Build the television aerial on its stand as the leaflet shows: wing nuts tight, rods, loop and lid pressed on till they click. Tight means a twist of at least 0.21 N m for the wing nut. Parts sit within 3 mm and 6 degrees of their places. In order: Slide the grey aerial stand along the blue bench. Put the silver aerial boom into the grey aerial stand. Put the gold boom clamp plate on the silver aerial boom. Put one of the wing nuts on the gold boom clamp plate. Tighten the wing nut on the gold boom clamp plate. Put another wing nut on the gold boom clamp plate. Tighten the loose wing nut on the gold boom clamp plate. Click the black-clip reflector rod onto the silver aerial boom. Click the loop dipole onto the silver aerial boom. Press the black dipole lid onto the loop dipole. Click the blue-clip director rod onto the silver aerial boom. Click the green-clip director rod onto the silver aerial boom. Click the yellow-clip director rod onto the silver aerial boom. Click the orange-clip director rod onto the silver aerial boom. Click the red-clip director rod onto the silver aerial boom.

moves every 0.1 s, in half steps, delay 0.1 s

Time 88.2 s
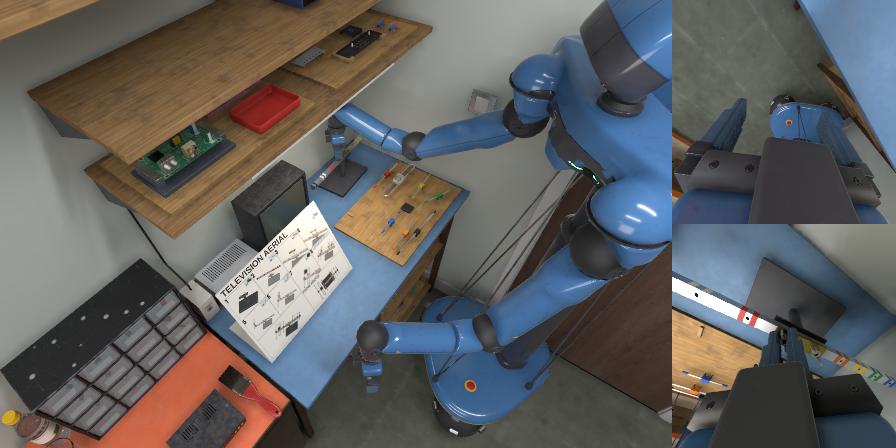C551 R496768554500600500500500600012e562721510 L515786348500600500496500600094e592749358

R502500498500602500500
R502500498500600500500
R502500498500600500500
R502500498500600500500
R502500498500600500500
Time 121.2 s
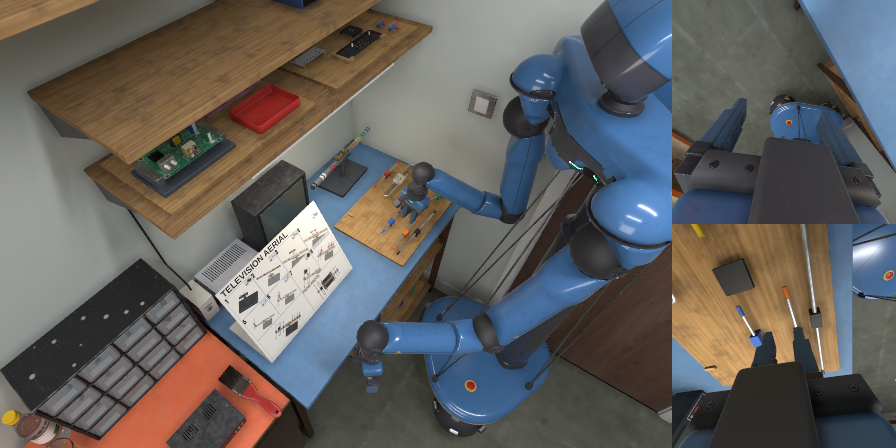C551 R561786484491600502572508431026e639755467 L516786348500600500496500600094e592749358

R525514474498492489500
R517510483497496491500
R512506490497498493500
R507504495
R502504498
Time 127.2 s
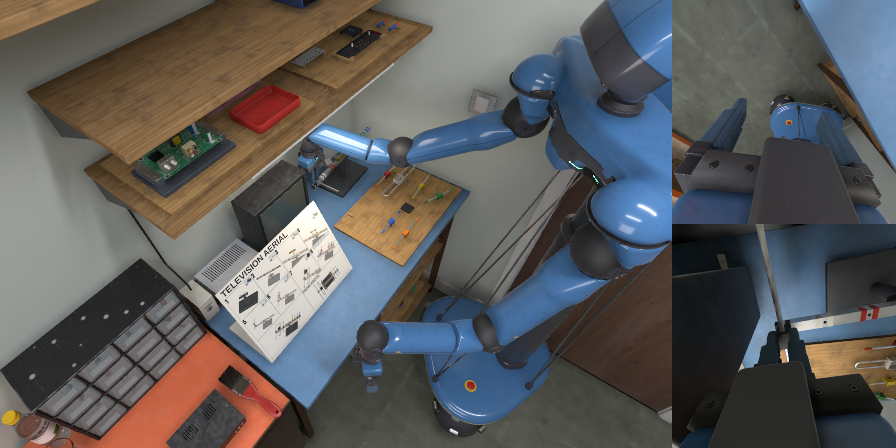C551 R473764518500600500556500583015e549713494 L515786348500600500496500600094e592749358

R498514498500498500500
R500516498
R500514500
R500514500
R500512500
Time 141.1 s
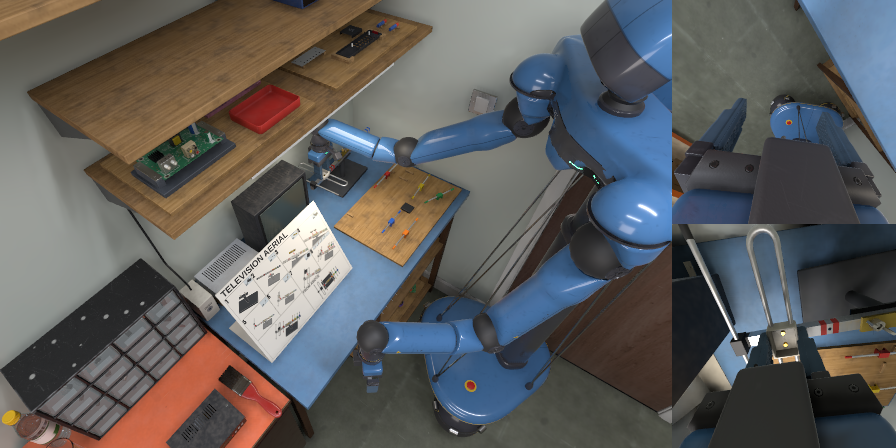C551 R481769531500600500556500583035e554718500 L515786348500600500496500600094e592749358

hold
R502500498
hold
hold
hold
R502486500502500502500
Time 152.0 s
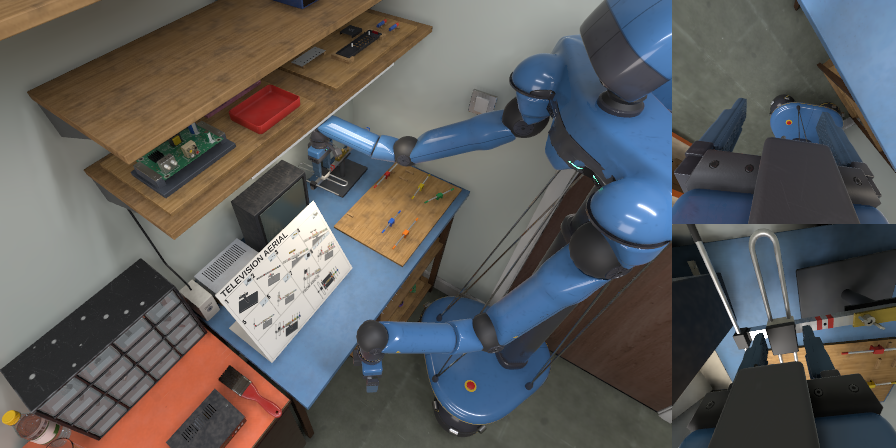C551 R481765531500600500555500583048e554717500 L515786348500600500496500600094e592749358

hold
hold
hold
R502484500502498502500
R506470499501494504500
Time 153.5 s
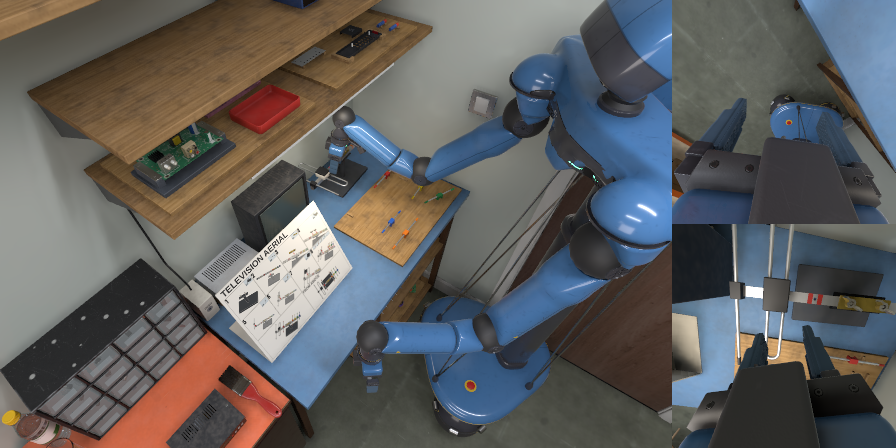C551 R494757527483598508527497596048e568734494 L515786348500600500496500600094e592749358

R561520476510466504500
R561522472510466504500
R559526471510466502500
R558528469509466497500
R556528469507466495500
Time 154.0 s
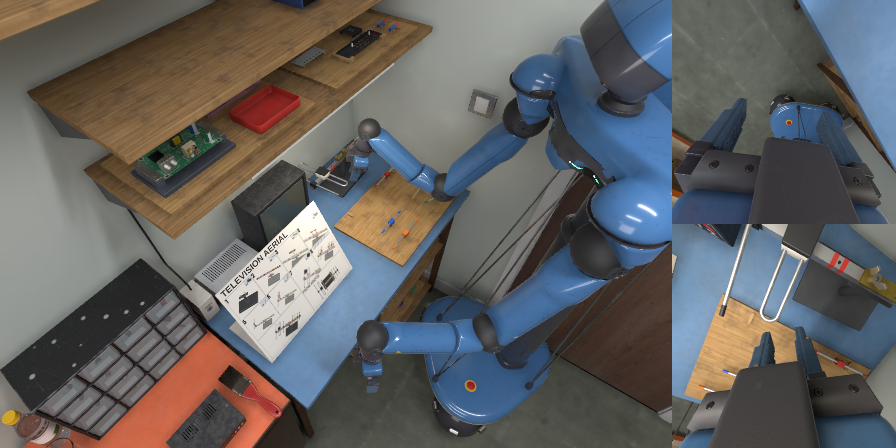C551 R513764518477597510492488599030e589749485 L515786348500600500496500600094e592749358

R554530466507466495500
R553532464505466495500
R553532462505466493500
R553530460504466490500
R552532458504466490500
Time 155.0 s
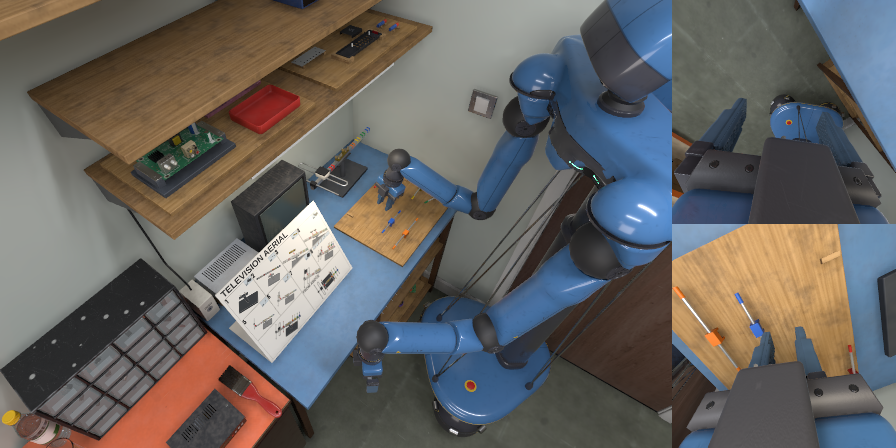C551 R540782496486599504430488571030e618756472 L515786348500600500496500600094e592749358

R527536470500476488500
R519528481498484488500
R512522490496490487500
R505516495497496491500
R503510496499500496500
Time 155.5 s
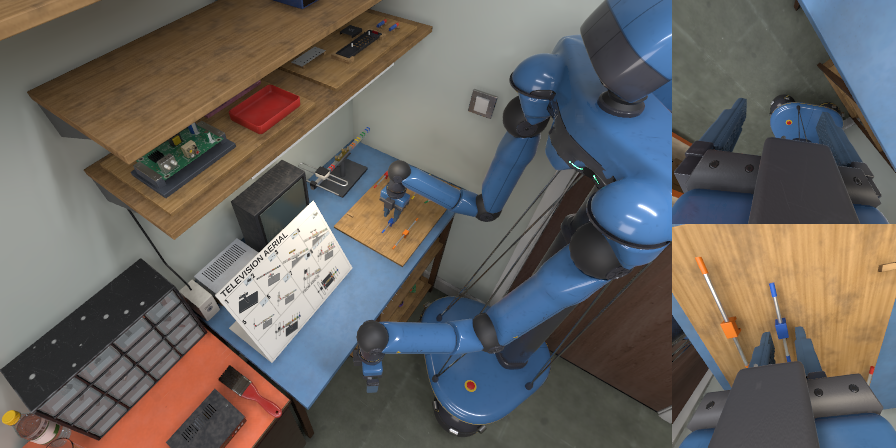C551 R545789491496600501420497560030e620756471 L515786348500600500496500600094e592749358

R502504498498500498500
hold
hold
R500510502500500498500
R500522502499500496500
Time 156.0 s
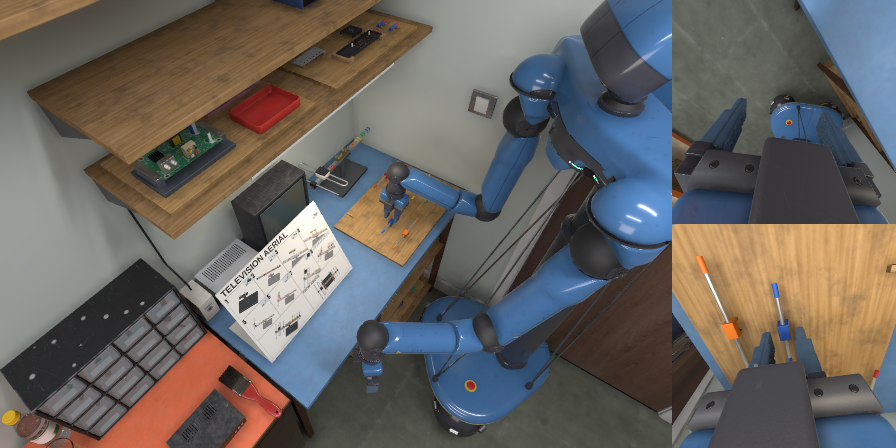C551 R545791491499600500420499560030e619756472 L515786348500600500496500600094e592749358

R502524500
R502522500
hold
R500504500
R500500500
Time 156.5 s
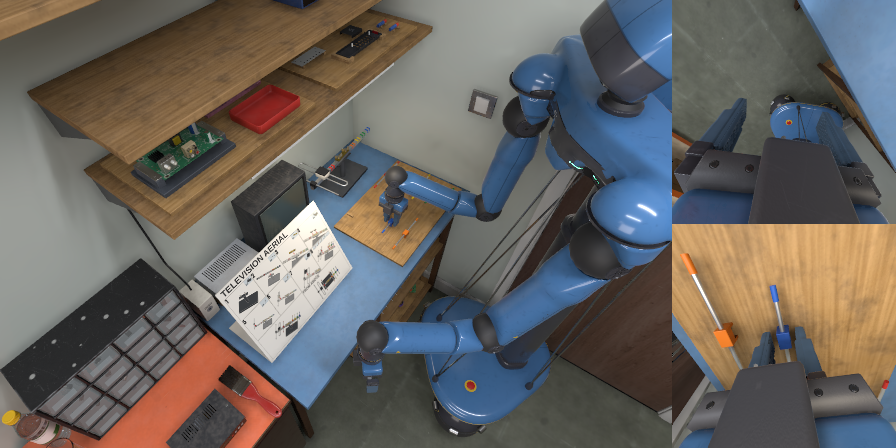C551 R545796491500600500420500560030e620756471 L515786348500600500496500600094e592749358

R500500500500500500470
hold
hold
hold
hold
hold
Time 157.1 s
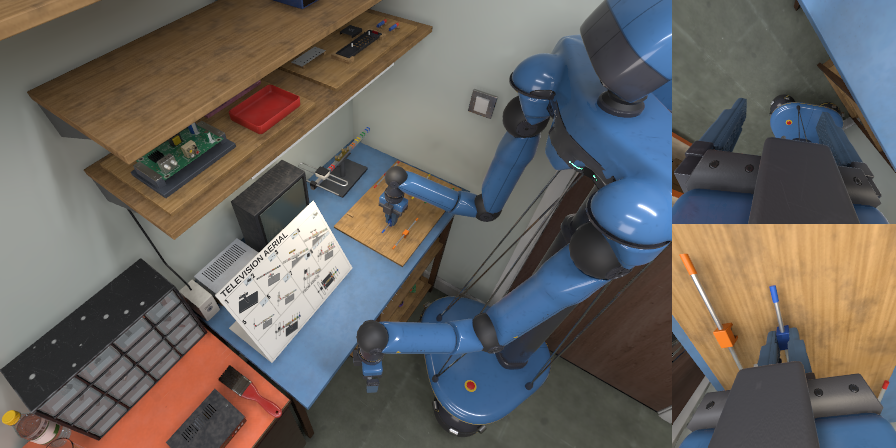C551 R545796491500600500420500560015e620756471 L515786348500600500496500600094e592749358

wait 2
R500482502502502502500
R499466506501506504500
R497460516503510509500
R494462523502514511500
R493466527502516511500
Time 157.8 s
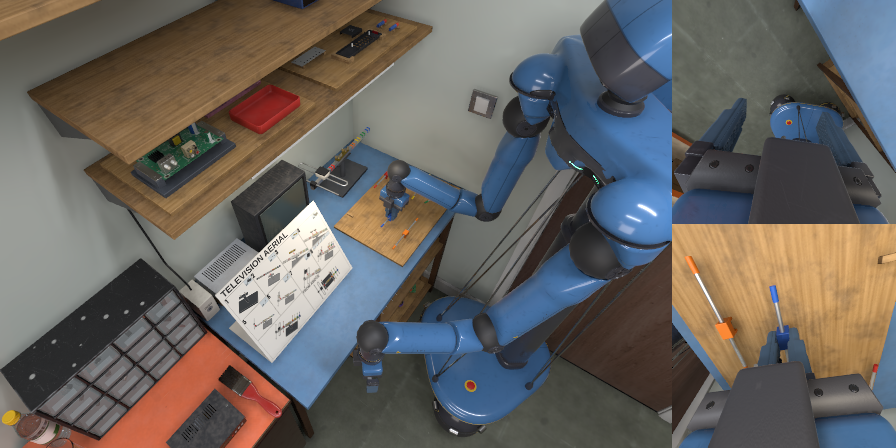C551 R544788494494600501425494566015e620756472 L515786348500600500496500600094e592749358

R492466533502518511500
R491468557503526509500
R488472583503534507500
R486474597503536507500
R486476599503536507500
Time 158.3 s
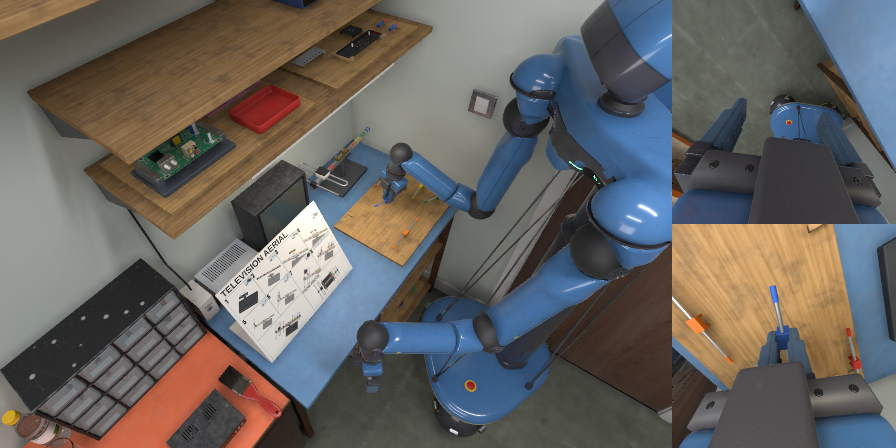C551 R541780512487599506445488583015e613756476 L515786347500600500496500600094e592749358

R484478599501538504500
R484478597499538504500
R484476597499536504500
R484476597502536502500
R484478597500536500500
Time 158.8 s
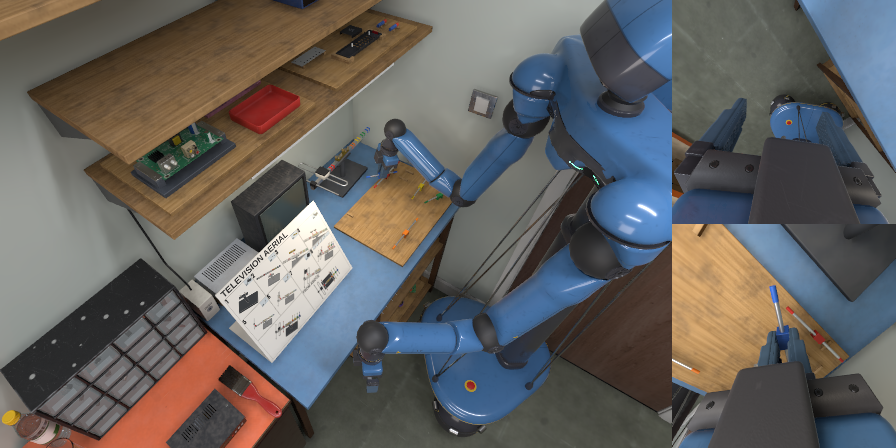C551 R537774539486599510478487597015e601752488 L515786348500600500496500600094e592749358

R484478595496536499500
R487478593494536499500
R486476595494538497500
R484476595492538497500
R483476592492536497500
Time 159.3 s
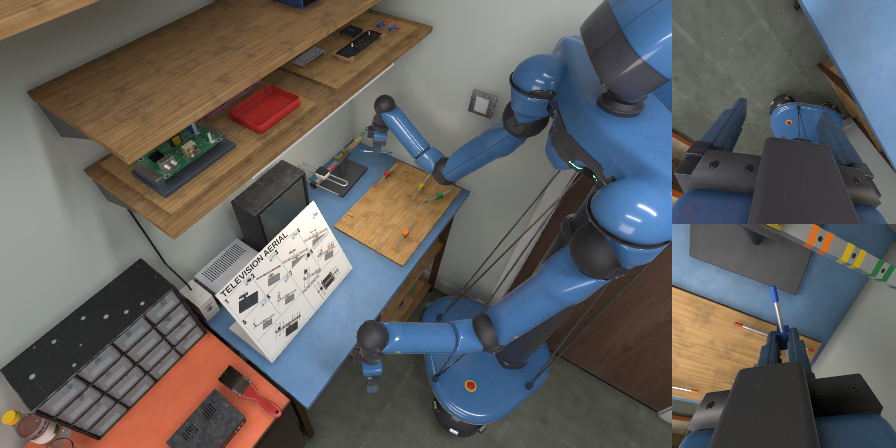C551 R534768563492599509510492599015e591744503 L515786348500600500496500600094e592749358

R485476593494536497500
R485478593494536497500
R485482589494534497500
R486484583494532497500
R487490569494526497500
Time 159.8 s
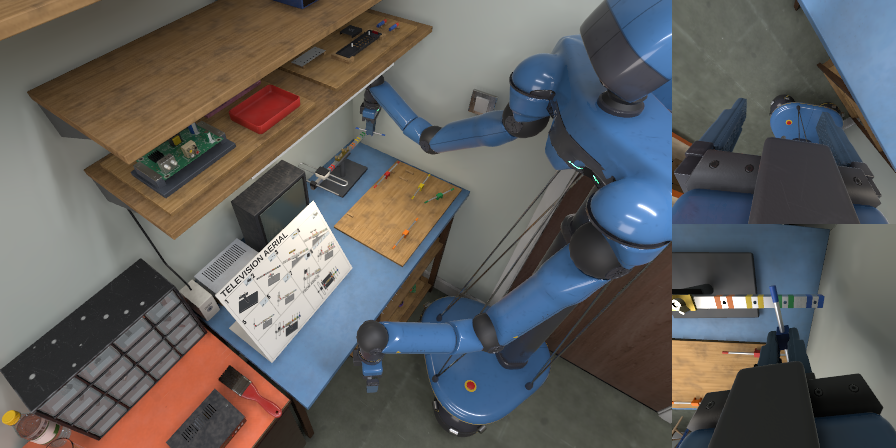C551 R530763588497600503542498591015e580726524 L515786348500600500496500600094e592749358

R489496555494520497500
R492504537496514497500
R496508524500510500500
R498508512
R499506504
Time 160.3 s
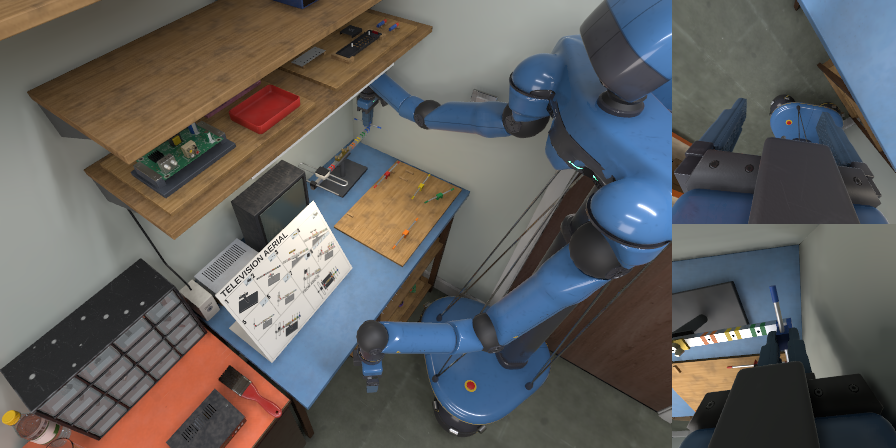C551 R528763600500600500556500583015e575708536 L515786348500600500496500600094e592749358

hold
hold
R500502500
hold
R500502500
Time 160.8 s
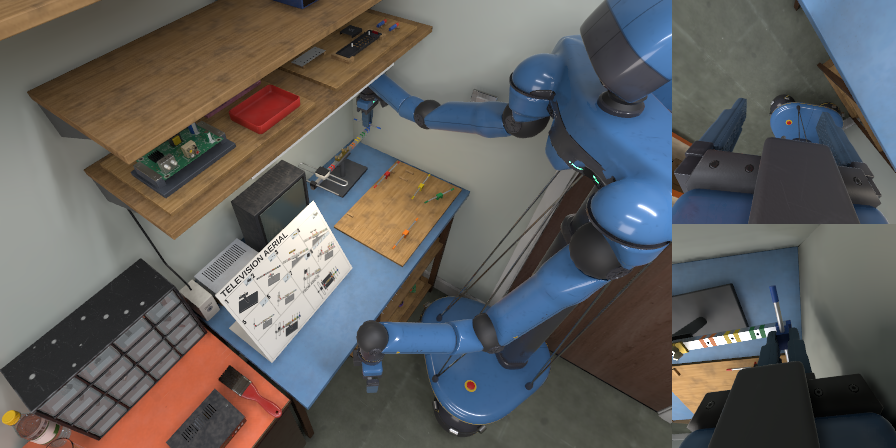C551 R528764600500600500556500583015e575708536 L515786347500600500496500600094e592749358

R500508500
R500516500
R500516500
R502516500
R502516500
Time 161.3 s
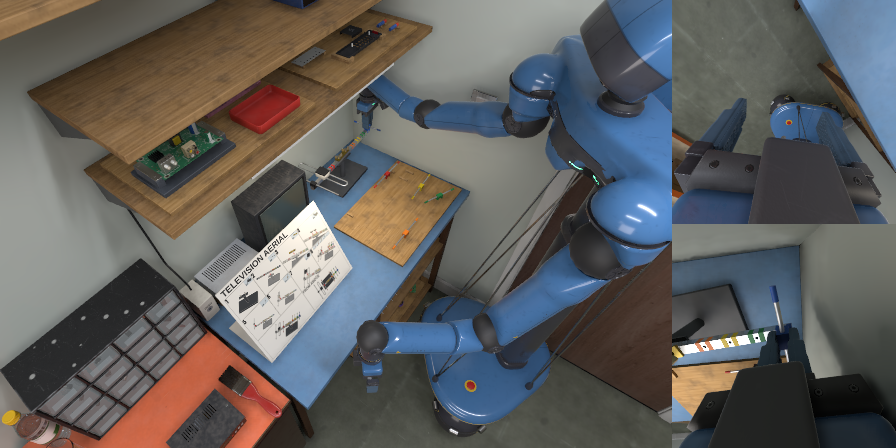C551 R527768600500600500556500583015e575708536 L515786348500600500496500600094e592749358

R502514502
R500516500
R502520500
R500524500
R502530500
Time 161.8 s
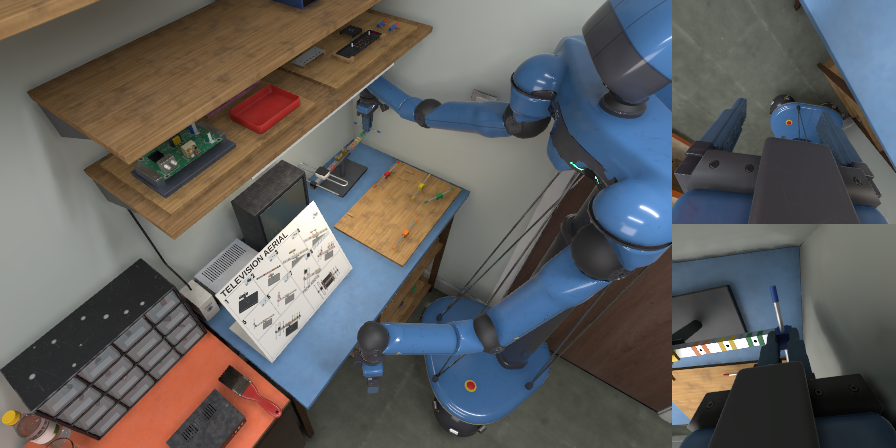C551 R528769600500600501556499583015e575707536 L516786347500600500496500600094e592749358

hold
hold
hold
R500520500
R500512500
R500504500
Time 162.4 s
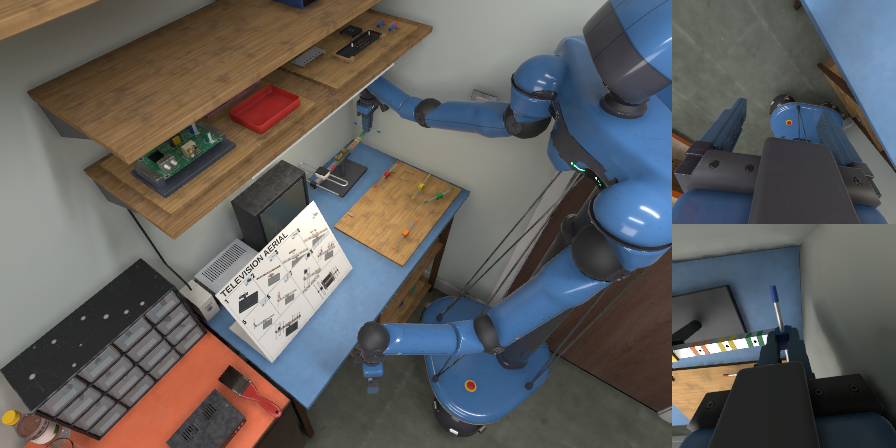C551 R528769600500600501556499583015e575708536 L516786347500600500496500600094e592749358

R500498500
R500496500
hold
hold
R500500500
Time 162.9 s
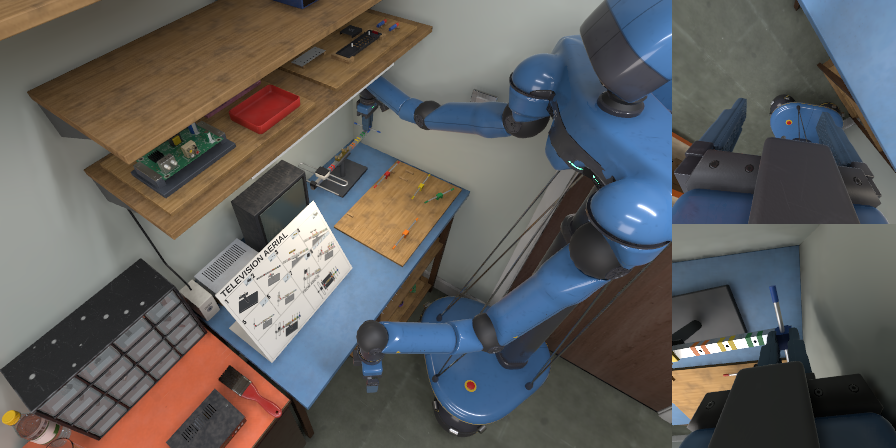C551 R528769600500600501556499583015e575709535 L515786348500600500496500600094e592749358

R500502500498500500511
hold
hold
hold
hold
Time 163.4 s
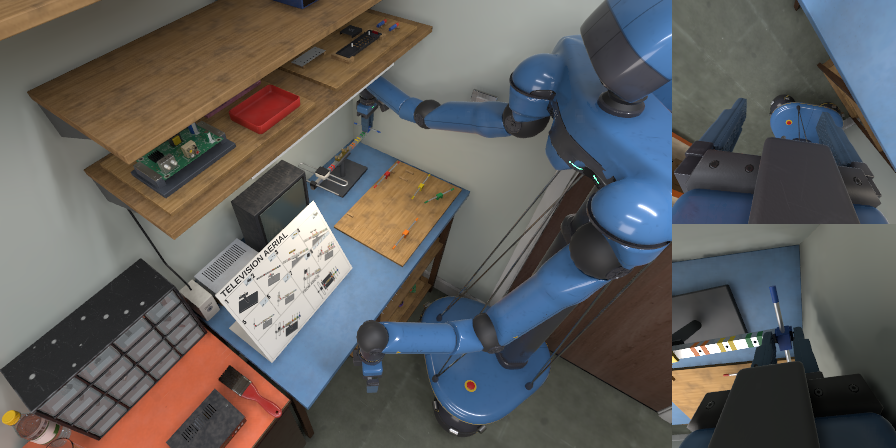C551 R527769600500600500556500583026e575708536 L515786348500600500496500600094e592749358

R502500500
hold
hold
hold
R502486500
R503472496500498500500
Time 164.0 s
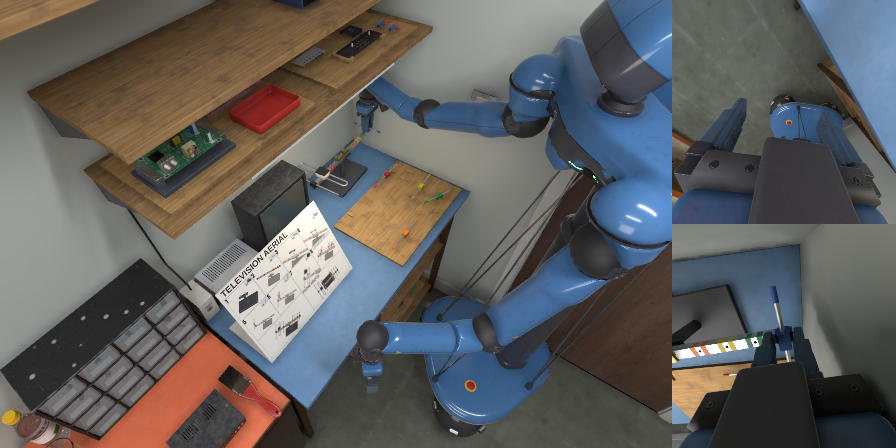C551 R528770600500600500556500583026e575707536 L515786347500600500496500600094e592749358

R509460485500490500500
R517458470498484500500
R524470455498482500500
R527488446500482500500
R524500455500486500500
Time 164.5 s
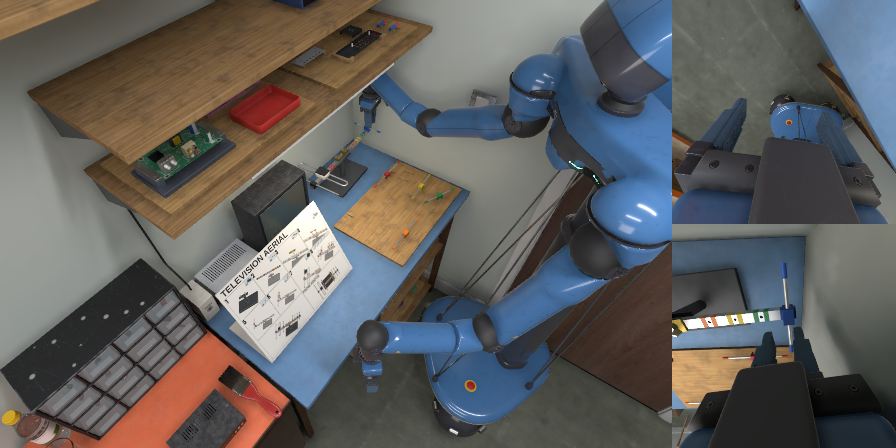C551 R531760594500600500547500588026e578716531 L515786348500600500496500600094e592749358

R517504472498490500500
R508504487
R505504497
hold
hold
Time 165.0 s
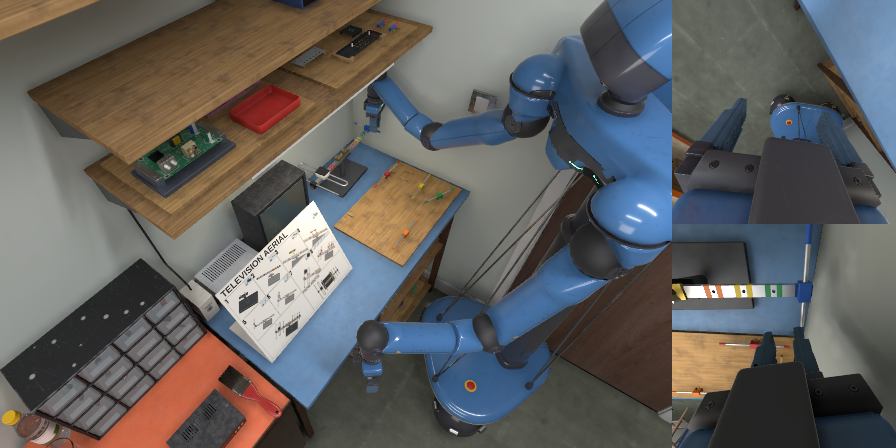C551 R535761588500600500540500592026e581724526 L515786348500600500496500600094e592749358

B499501500
B495507500
B488517500
B482525500
R506488491502500500500 B480527500
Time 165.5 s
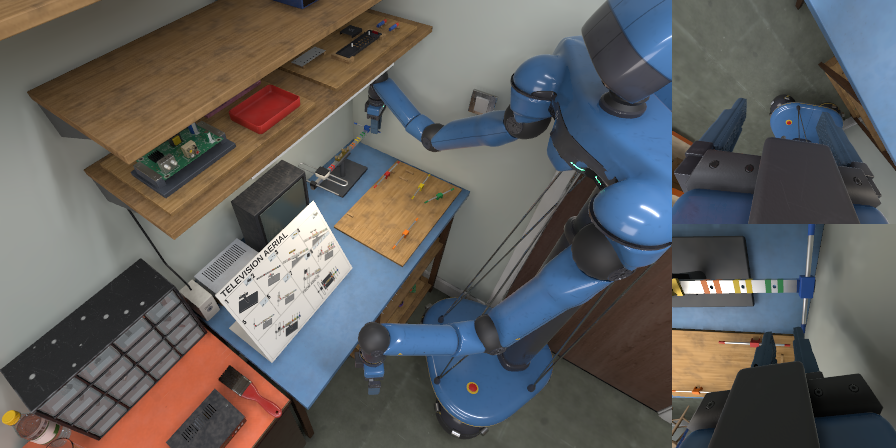C551 R536762585500600499540501592026e584724523 L517786345500600499496501600094e594749355

R505490493 B483523500
B491512500
hold
hold
hold
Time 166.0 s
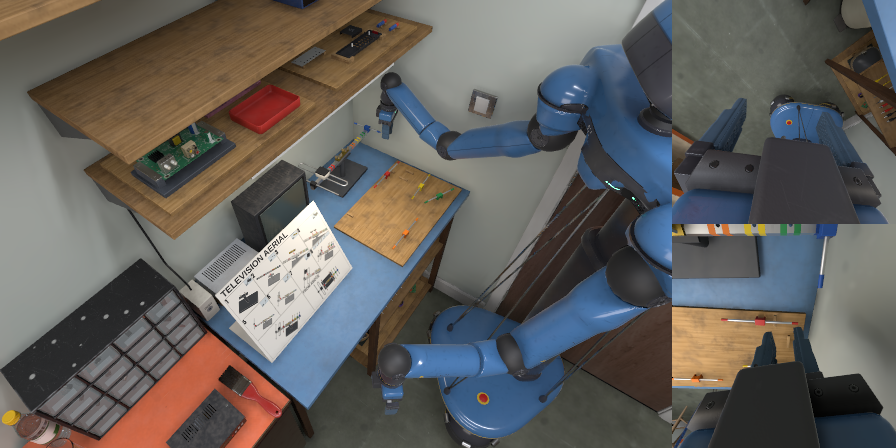C551 R545759574500600501540499592026e591724514 L526786334499600501496499600094e602749346

hold
hold
hold
hold
hold
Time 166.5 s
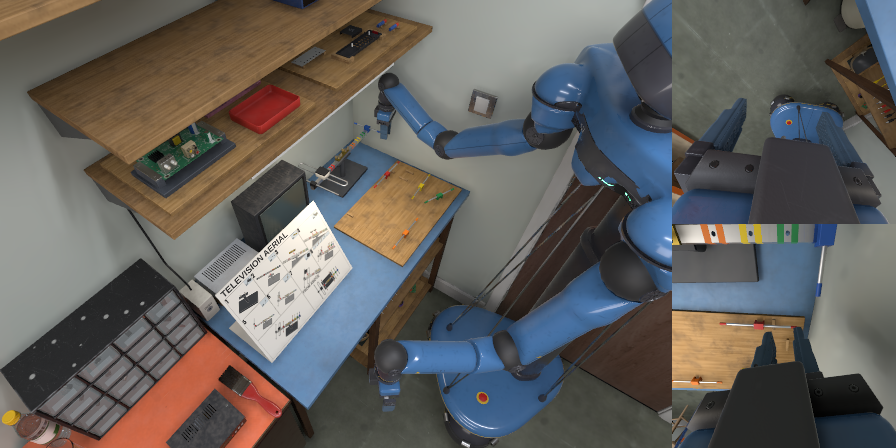C551 R545760575500600500540500592026e590724514 L526786335500600500496500600094e601749346

hold
R510506491504494503500
R524508476509488506500
R541518458513480508500
R554526446515472509504
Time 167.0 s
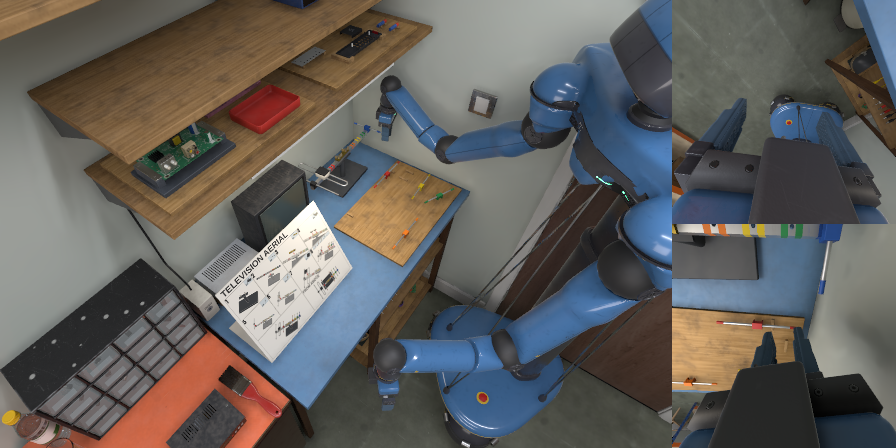C551 R546762573498600503536498593026e593729511 L525786336500600500496500600094e601749346

R563536437513468506500
R566538434510466502500
R566540430506464499500
R569538428505464497500
R571538427503464494500
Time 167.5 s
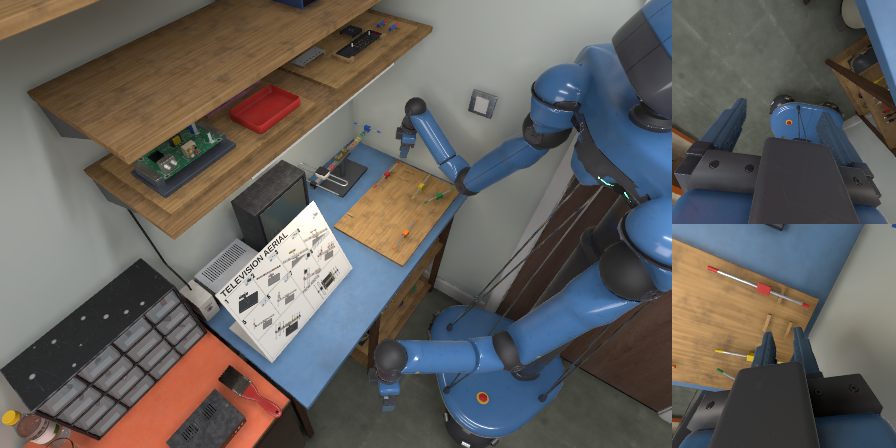C551 R563771556491599513507488599026e610748490 L525786336500600500496500600094e601749346

R571538429501464492500
R569540428499464492500
R568540430497466491500
R565538436495470491500
R558534443493472491500
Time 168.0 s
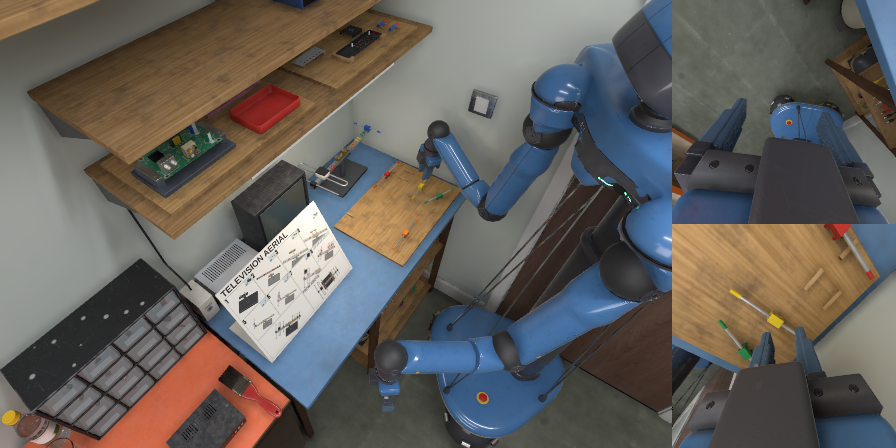C551 R584783534493599510470488595030e629756464 L525786335500600500496500600094e601749346

R546528453493476493500
R536522465493482493500
R526518476493488495500
R517514483495492495500
R510510489496496497500
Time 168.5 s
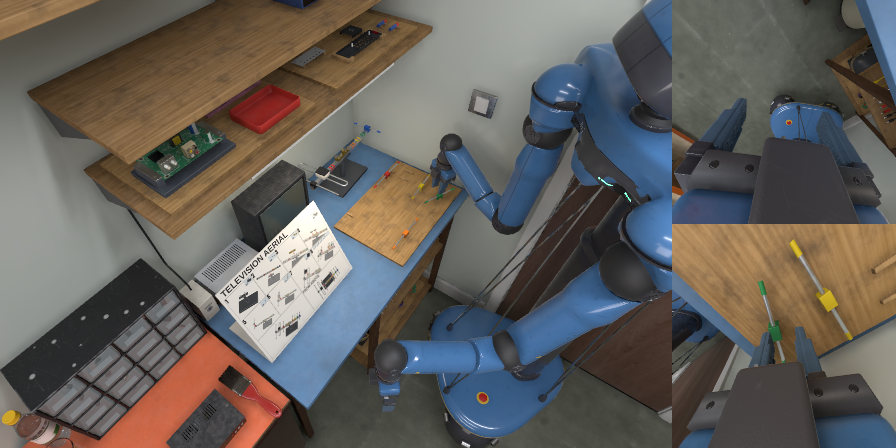C551 R594789524498600503453496588030e634756456 L525786335500600500496500600094e601749346

R507506495496498497500
hold
hold
hold
R500510500498502500500
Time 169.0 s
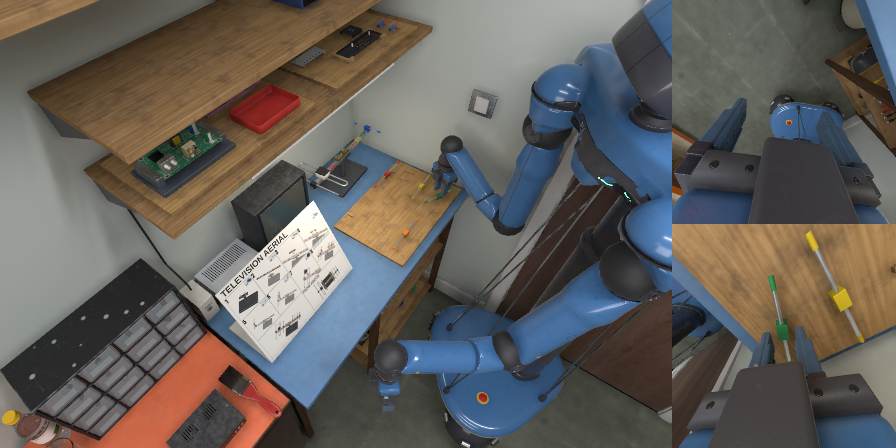C551 R596791523499600501451498587030e634756456 L525786335500600500496500600094e601749346

R500522498496502499500
R500524498
R500520498
R500512500
hold
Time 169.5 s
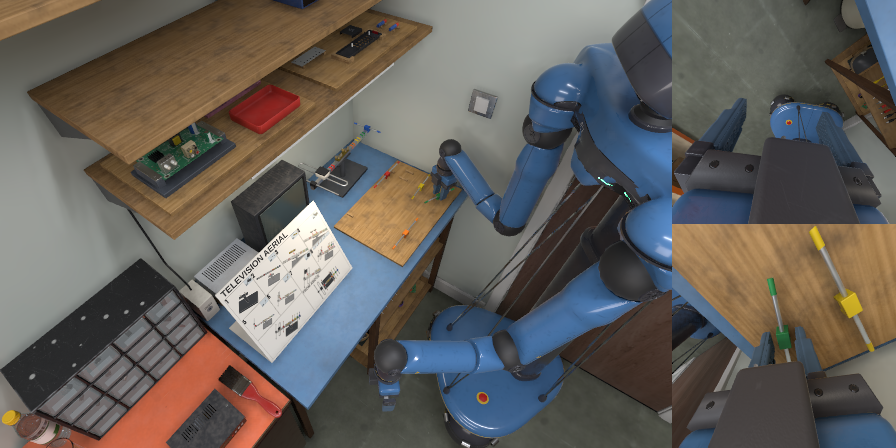C551 R595796522500600500452500588030e634756455 L525786335500600500496500600094e601749346

hold
R500500500500500498470
hold
R500498500500500500500
hold
hold
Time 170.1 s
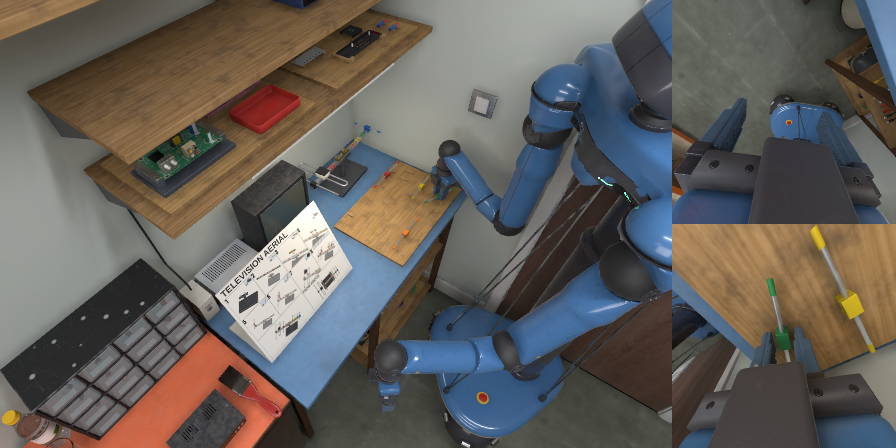C551 R595796522500600500452500588020e634756455 L525786335500600500496500600094e601749346

hold
hold
hold
R500490500
R498476502502504502500
R490464509505508505500
